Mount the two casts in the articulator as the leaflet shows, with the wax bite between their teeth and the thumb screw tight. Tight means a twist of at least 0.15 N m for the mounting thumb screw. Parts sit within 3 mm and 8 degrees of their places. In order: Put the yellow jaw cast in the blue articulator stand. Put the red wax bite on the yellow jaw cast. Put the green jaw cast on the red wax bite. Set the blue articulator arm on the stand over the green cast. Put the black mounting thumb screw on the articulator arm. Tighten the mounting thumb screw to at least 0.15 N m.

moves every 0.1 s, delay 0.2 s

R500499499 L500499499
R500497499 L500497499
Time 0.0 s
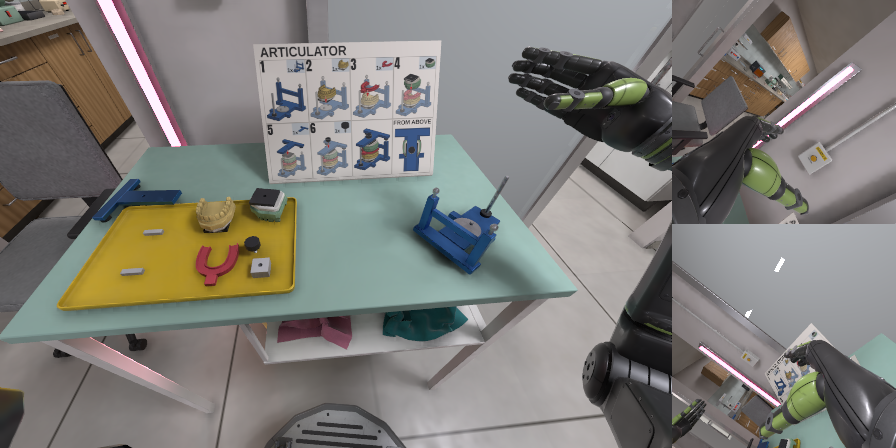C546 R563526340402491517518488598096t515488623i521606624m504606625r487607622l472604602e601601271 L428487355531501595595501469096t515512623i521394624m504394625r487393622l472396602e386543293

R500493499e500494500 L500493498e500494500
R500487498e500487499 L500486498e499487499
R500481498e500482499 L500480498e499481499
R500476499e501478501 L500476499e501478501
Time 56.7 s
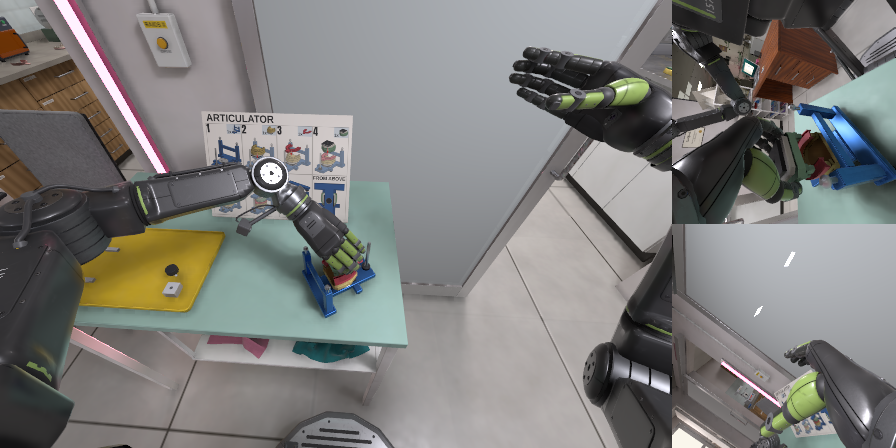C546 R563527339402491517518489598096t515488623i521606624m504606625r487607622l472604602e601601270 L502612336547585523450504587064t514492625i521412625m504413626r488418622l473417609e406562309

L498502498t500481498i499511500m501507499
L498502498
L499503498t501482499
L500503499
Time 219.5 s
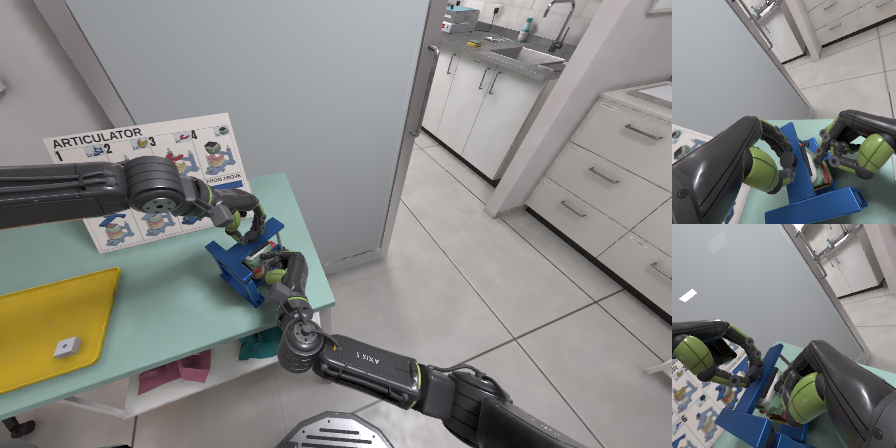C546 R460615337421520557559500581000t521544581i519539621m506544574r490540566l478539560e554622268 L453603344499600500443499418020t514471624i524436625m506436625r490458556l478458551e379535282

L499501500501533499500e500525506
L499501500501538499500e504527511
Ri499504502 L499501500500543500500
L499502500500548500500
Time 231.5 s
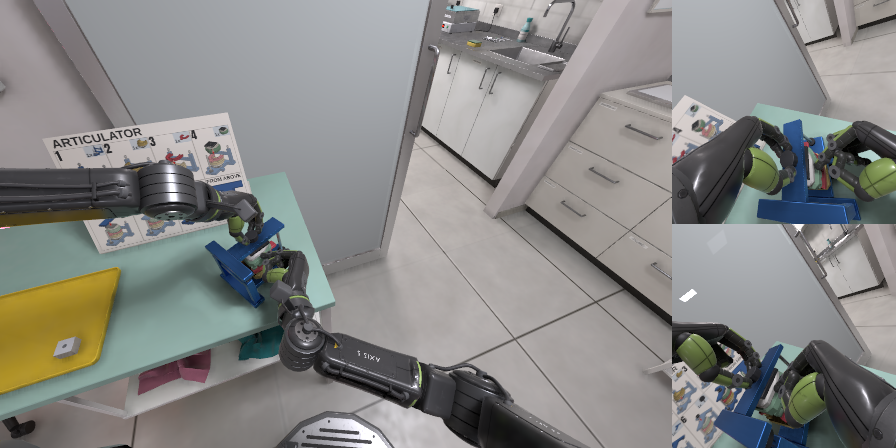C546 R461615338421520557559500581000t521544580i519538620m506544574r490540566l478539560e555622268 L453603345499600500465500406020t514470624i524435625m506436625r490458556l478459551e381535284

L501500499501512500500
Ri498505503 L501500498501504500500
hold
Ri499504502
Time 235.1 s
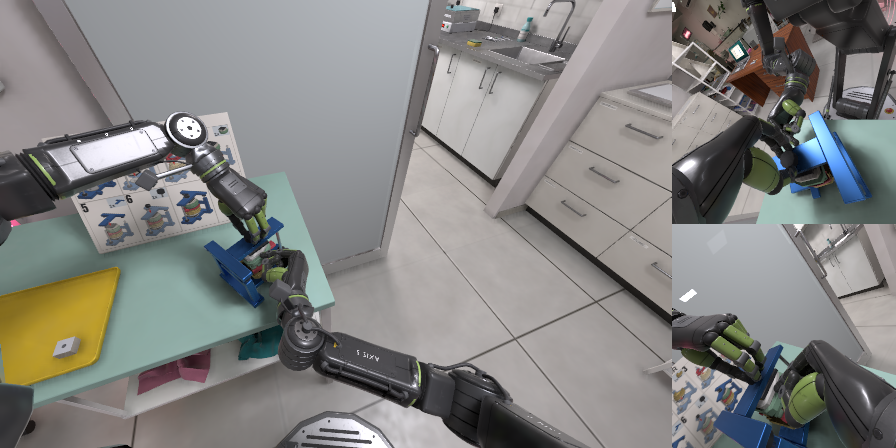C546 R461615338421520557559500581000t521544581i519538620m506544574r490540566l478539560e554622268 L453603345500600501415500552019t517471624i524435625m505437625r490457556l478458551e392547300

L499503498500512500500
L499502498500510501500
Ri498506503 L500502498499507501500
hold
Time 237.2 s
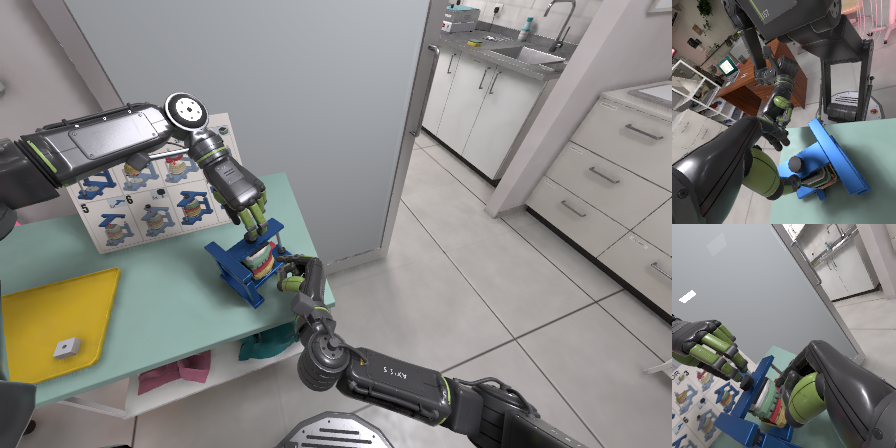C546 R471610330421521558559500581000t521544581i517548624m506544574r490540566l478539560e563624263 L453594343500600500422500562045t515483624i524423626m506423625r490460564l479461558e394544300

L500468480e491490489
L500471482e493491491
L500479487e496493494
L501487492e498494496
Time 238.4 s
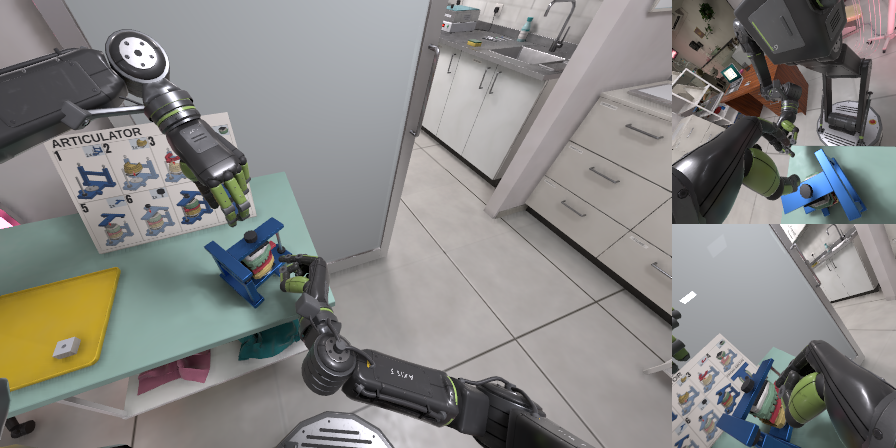C546 R472608328421521558559500581000t521544581i517548624m506544574r490540566l478539560e565623263 L452573332499600500422499562045t515483624i524423626m506423625r490460566l478461560e388536293

hold
hold
hold
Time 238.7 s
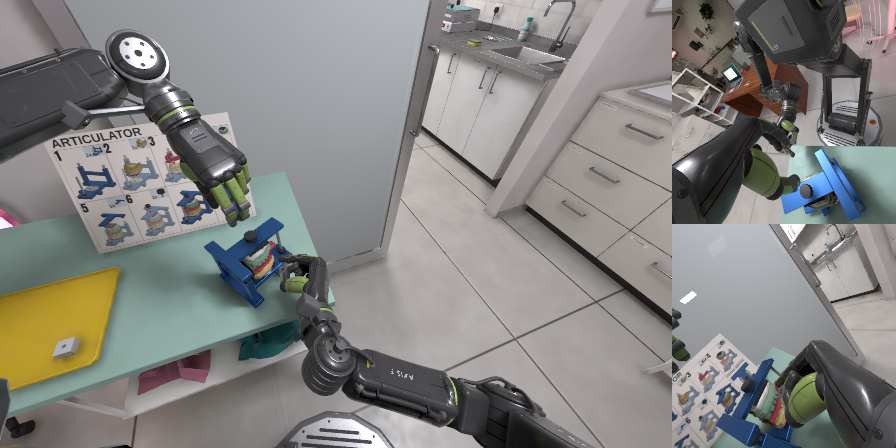C546 R472608328421521558559500581000t521544581i517548624m506544574r490540566l478539560e565623263 L452573332499600500422499562045t515483624i524423626m506423625r490460566l478461560e388536293

hold
hold
hold
hold
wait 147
done
